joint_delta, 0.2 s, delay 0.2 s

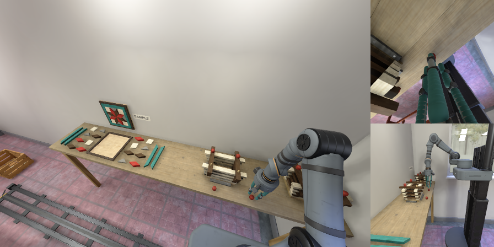R joints 59 -60 44 128 -4 10 1, 432 -128 64, 0 0 -100, 0 -100 0, 35. Torso joints 873. Base. Camera 22 192 868, 74 21 -64, 27 -96 0

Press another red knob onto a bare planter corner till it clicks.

R510492558483494452529500 B500500500
